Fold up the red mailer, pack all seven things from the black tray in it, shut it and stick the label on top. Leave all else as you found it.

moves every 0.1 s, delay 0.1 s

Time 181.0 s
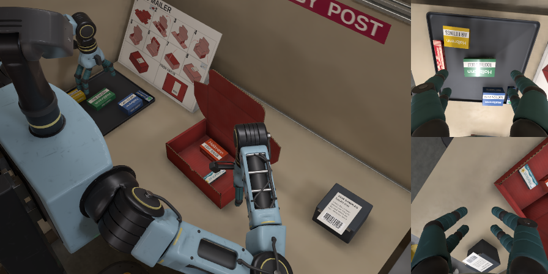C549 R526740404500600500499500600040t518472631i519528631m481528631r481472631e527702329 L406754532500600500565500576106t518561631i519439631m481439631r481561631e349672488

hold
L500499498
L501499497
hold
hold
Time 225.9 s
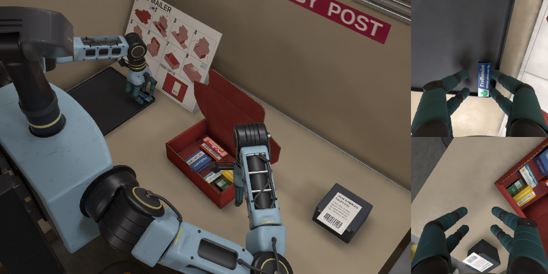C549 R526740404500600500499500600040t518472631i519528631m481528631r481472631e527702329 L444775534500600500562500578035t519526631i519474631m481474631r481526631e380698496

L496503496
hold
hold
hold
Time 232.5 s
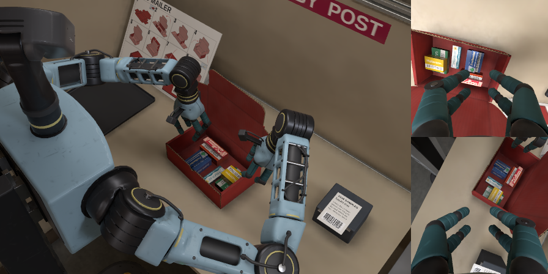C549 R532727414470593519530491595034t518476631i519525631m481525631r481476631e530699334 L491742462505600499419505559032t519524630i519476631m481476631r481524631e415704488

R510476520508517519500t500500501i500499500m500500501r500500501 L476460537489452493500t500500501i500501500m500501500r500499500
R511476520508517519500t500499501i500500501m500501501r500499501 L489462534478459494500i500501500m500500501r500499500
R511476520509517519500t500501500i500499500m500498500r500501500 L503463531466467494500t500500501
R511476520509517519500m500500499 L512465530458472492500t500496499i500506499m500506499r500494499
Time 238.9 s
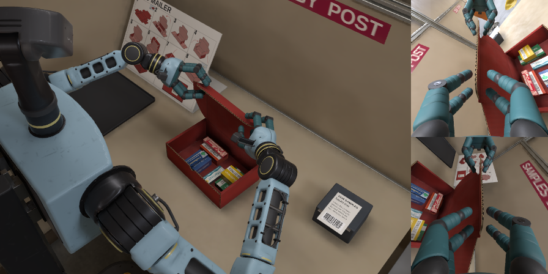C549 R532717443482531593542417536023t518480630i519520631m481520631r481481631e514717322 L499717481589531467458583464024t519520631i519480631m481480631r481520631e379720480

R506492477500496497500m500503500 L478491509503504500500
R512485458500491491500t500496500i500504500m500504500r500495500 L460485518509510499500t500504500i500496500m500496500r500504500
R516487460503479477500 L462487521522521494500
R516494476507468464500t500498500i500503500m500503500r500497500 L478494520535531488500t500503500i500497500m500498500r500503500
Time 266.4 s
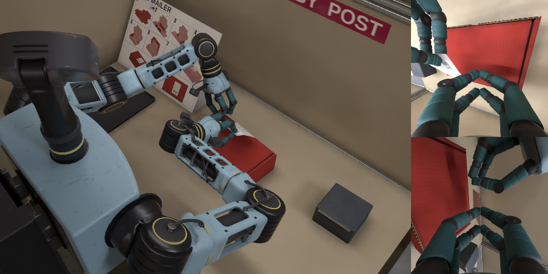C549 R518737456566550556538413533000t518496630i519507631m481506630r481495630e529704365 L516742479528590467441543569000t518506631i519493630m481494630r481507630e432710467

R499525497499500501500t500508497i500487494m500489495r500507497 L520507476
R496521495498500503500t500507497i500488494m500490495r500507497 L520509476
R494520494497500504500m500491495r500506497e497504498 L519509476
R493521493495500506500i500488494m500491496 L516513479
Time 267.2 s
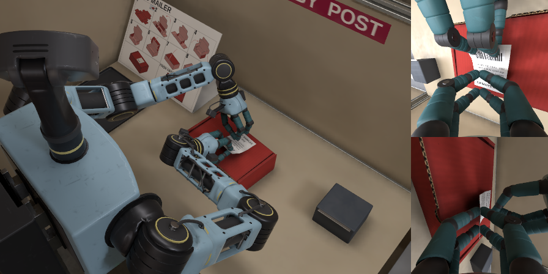C549 R515753454563557553543418538000t518496631i519507631m481506630r481494630e525710364 L528750465527590467441543569000t518506631i519493630m481494630r481507630e440711459

Ri500489495
hold
L499500499
L501508499
L502516499
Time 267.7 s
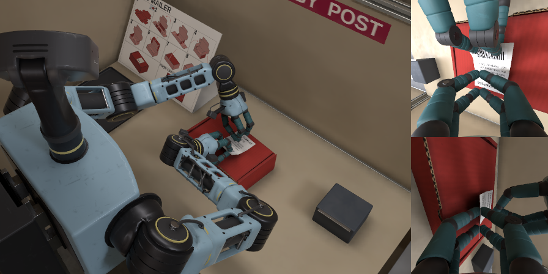C549 R515754454562559552544419538000t518496631i519507631m481506630r481494630e525710364 L528751464528590467441543569000t518506631i519493630m481494630r481507630e440711459

L502519498
L500517498
L499513499
L499509499
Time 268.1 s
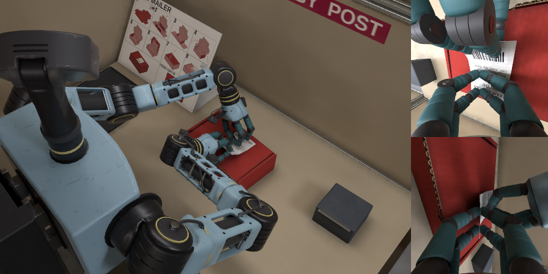C549 R515754454562559552544419538000t518496631i519507631m481506630r481494630e525710364 L529757464528590467441543569000t518506631i519493630m481494630r481507630e441712458

L499506499t500497499i500509497m500508497r500492497
Lt500497499i500510496m500509496r500492497
Rm500493497 Li500511496r500492497
Lt500497499
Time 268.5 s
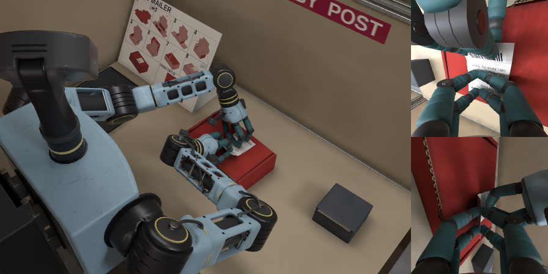C549 R515755454562559552544419538000t518495631i519507631m481506630r481494631e525710364 L529758465528590467441543569000t519503629i519492631m481494630r481505629e441712458

hold
R500500499
Lt500496499i500512495m500510496r500492497
hold
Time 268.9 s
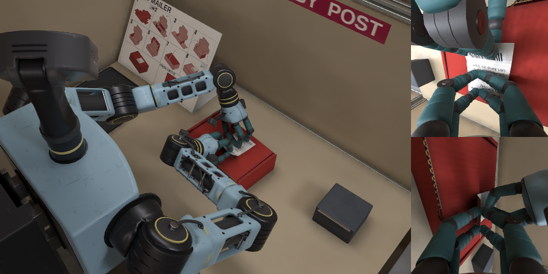C549 R515755454562559552544419538000t518495631i519507631m481507630r481494631e525710364 L529758465528590467441543569000t519503629i519492631m481494630r481505629e441712458

hold
R500500499
hold
Lt500497498i500511495
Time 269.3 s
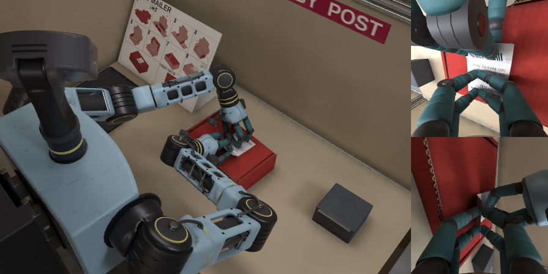C549 R515755454562559552544419538000t518495631i519507631m481507630r481494631e525710364 L529758465528590467441543569000t519503630i519492631m481493631r481504629e441712458

Lr500494497
R500500499t500506497 Li500510495m500510495
Rt500505497i500490495 Lt500498499m500509496
Li500509496r500495498
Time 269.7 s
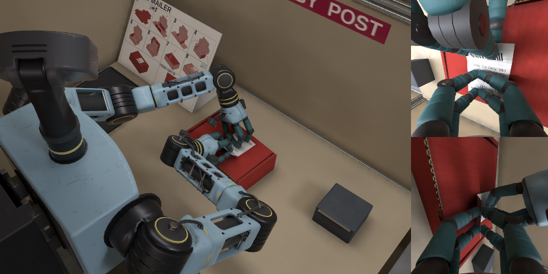C549 R515755454562559552544419538000t518495631i519507631m481507630r481494631e525710364 L529758465528590467441543569000t519503629i519492631m481493631r481504629e441712458

hold
Lt500498499m500508496
Rt500502499i500495498m500496499r500503499 Lm500509496
Rt500499500i500501500m500501500r500499500 Lt500497499
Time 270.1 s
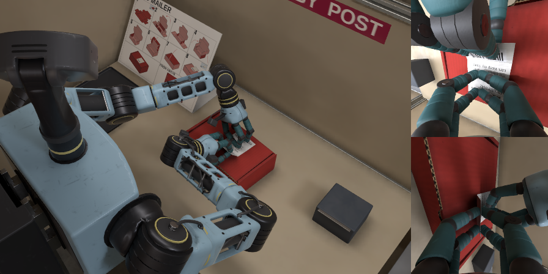C549 R515755454562559552544419538000t518495630i519507631m481507630r481494631e525710364 L529758464528590467441543569000t519504629i519492631m481493631r481504629e441712458

Rt500496500i500504500m500503500r500497500 Li500510496r500494498
Rt500495500i500506500m500505500r500495500 Lm500510496
Rt500489500i500510500m500509500r500490500
Rt500486500i500511500m500511500r500486500 Lt500496499
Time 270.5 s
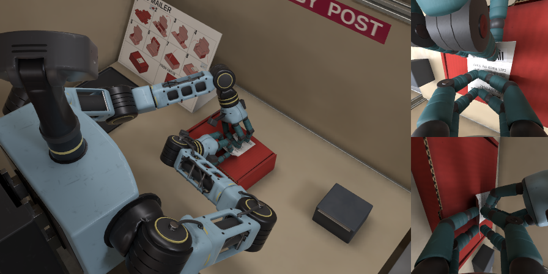C549 R515755454562559552544419538001t518492631i519509631m481508631r481492631e525710364 L529758464528590467441543569000t519504629i519492631m481493631r481504629e441712458

Rt500486500r500486500
Rt500490500r500488500 Li500511496m500511496r500493498
Ri500502500
Rt500501500i500497500m500497500r500502500 Lm500511495
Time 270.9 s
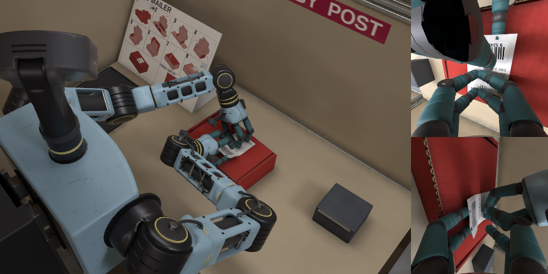C549 R515755454562559552544419538028t518476631i519520631m481519631r481477631e525710364 L529758465528590467441543569000t519504630i519492631m481492631r481504629e441712458

Rt500506499i500491498m500491498r500511498
Rt500508499i500490497m500490497r500513497
hold
Ri500497499m500497499r500505499
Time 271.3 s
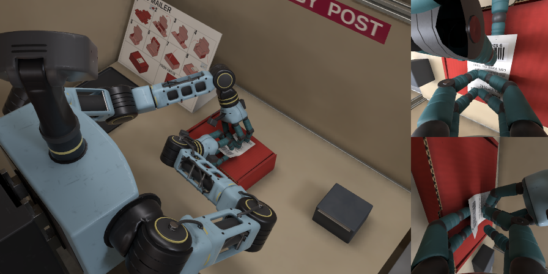C549 R515755454562559552544419538018t518481630i519514629m481513629r481482630e525710364 L529758465528590467441543569000t519504630i519492631m481492631r481504629e441712458

Rt500500501i500501501m500501501r500501501
hold
Rr500499501
Ri500501501m500501501
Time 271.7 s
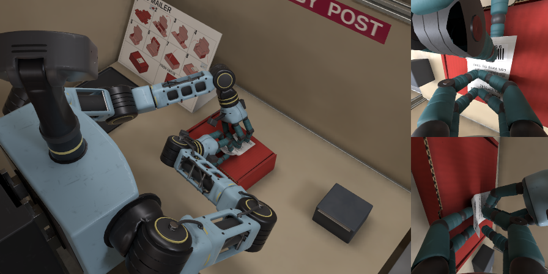C549 R515755454562559552544419538013t518483630i519512629m481511629r481486630e525710364 L529758465528590467441543569000t519504630i519492631m481492631r481504629e441712458

R499499498i500501501m500501501
R497497496i500501501m500501501r500499501
R495496494
R493496493
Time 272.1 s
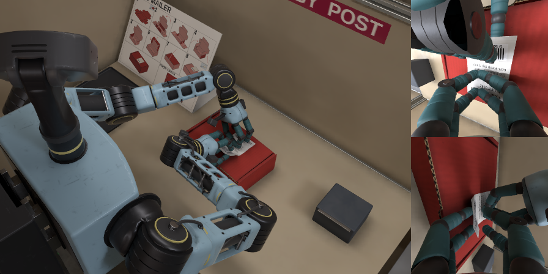C549 R515755454562559552544419538015t519482631i519514630m481513630r481484631e525711363 L529758465528590467441543569000t519504630i519492631m481492631r481503629e441712458

R490496491
R488497490
R489498491
R493499494
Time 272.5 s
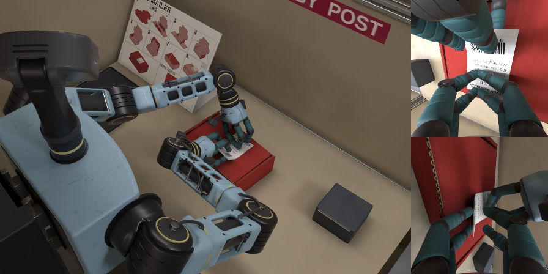C549 R513754451562558553544419538015t519483631i519514630m481513630r481482632e525711363 L529758464528590467441543569000t519504630i519492631m481492632r481503629e441712458

Rt500497501i500506501m500507501r500498499
Rr500498498
Rt500498500
hold
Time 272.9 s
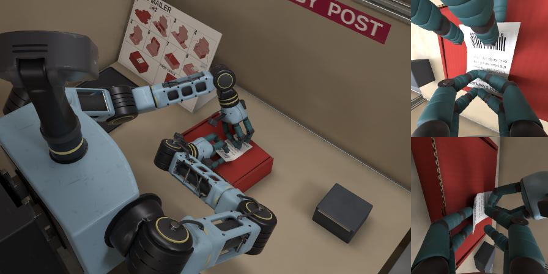C549 R511754450562558553544419538021t519481631i519517631m481517631r481479632e525712362 L529758464528590467441543569000t519503630i519492631m481492632r481503629e441712458

R497499497r500501498
R496499496r500502498
R496499496r500501500
R496500496 Lt500496498
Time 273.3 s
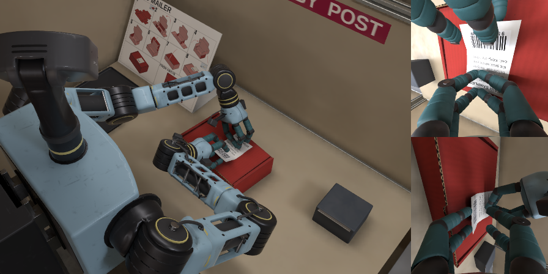C549 R511754450562558553544419538023t519480631i519520631m481520631r481479630e525712362 L529758464528590467441543569000t519503630i519492631m481492632r481503629e441712458

R496500496
hold
hold
hold
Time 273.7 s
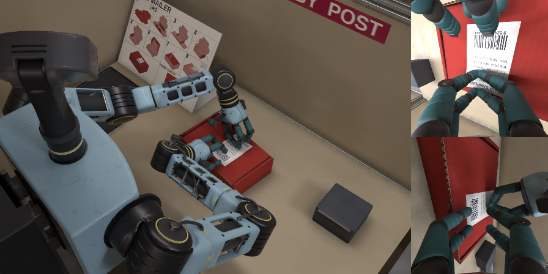C549 R509754449562559552544419538023t519480631i519520631m481520631r481480631e524712362 L529758464528590467441543569000t519503630i519492631m481492632r481503629e441712458

hold
hold
hold
R499500501
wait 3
R495499495
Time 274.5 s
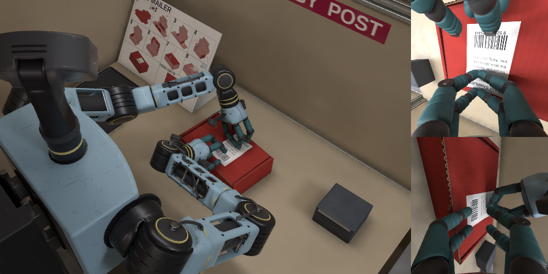C549 R509754449562559552544419538023t519480631i519520631m481520631r481480631e524712362 L529758464528590467441543569000t519503630i519492631m481492632r481503629e441712458

R490498490
R485497486e500501499
R483496484
R484494483
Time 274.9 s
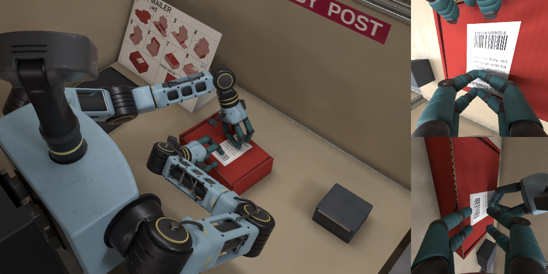C549 R506753446562559552544419538023t519480631i519520631m481520631r481480631e524713362 L529758464528590467441543569000t519503630i519492631m481492632r481503629e441712458

R488490481t500499500i500501500m500501500
R500480474499501501500
R512472465499503501500t500496500i500504500m500504500r500497500
R528473459498509503500e525491473
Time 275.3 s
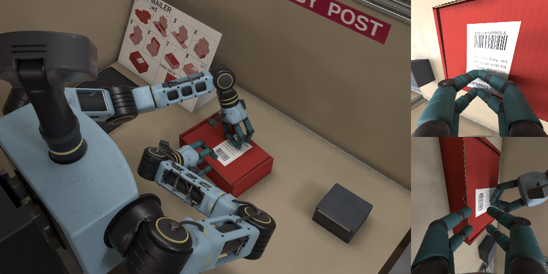C549 R502750439561559552545419538025t519480631i519520631m481520631r481480631e525713360 L529758464528590467441543569000t519503630i519492631m481492632r481503629e441712458

R539480457497514505500t500495500i500506500m500506500r500494500e524491468
R546486457496517506500t500496500e522491465 L500498500
R548489457495518506500t500495500i500505500m500505500r500494500e519492463 L500493499
R548489457495519506500t500495500i500505500m500505500r500495500e518491462 L498486498
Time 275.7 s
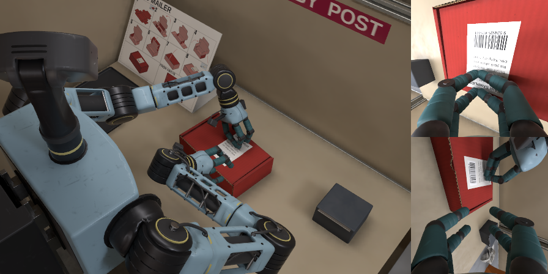C549 R513742424564564543554423534035t519474631i519525631m481525631r481475631e534710348 L529758464528590467441543569000t519504630i519492631m481492632r481503629e441712458

R544489459496518505500t500497500e515490464 L495481496
R530492471497513503500 L488481490
R515496485 L482485484
L477492480
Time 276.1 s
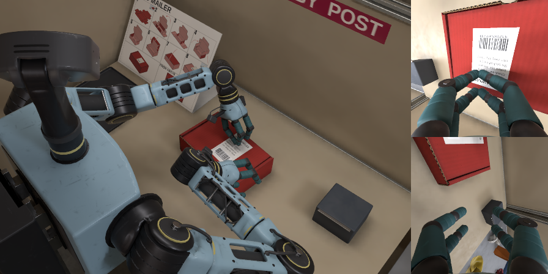C549 R529739410566570527565429526043t519470631i519530631m481530631r481470631e539707336 L528753463528590468441543569000t519504630i519493631m481492631r481504630e439713459

L477498481
R499499500500500500500 L483501487
Lt500497499i500506497m500507497r500497498
L497500497t500499500i500505498m500506498r500499499
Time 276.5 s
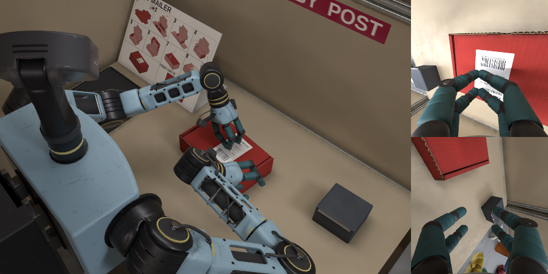C549 R530738409566571525566429525044t519470631i519530631m481530631r481470631e539707335 L520751457528590468441543569000t519504630i519493631m481492631r481504630e432718459

R500500499
Li500505498
R499500499 L498500499t500498499m500505498
L493506495500502500500
